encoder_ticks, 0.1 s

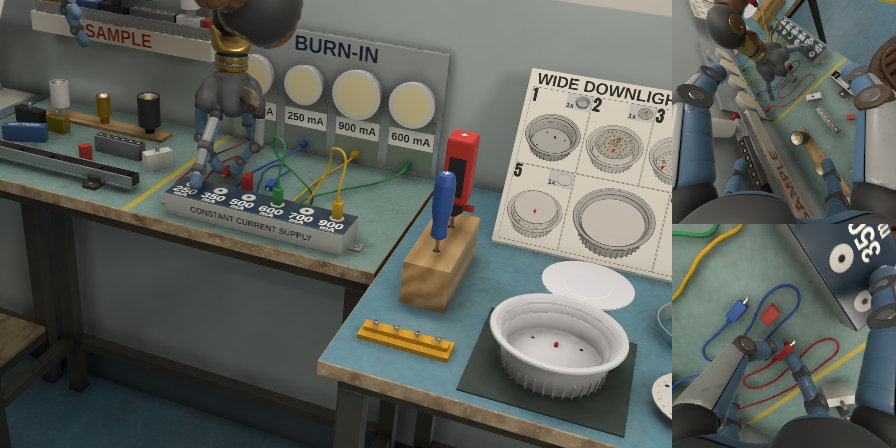R joints 24 56 -94 73 61 -82 -57, 675 -58 810, -9 -4 -100, -35 94 0, 10, tips 0 -14 179, 136 0 165, 0 15 179, -131 0 169. L joints 49 23 -38 106 67 -106 34, 648 214 1065, 16 -73 -67, -97 -25 4, 195, tips 0 110 179, 110 0 179, 0 -110 179, -110 0 179. Torso joints 484. Camera -372 -1094 1476, 71 53 -47, 62 -78 6
2316,2686,974,2875,2741,1120,1402,10,0,-14,179,136,0,165,0,15,179,-131,0,169,2606,2309,1619,3257,2805,839,2434,195,0,110,179,110,0,179,0,-110,179,-110,0,179,484

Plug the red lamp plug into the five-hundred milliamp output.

2400,2691,948,3020,2693,1116,1469,0,0,-6,174,129,0,170,0,3,172,-124,0,174,2606,2308,1619,3259,2805,839,2435,195,0,110,179,110,0,179,0,-110,179,-110,0,179,484
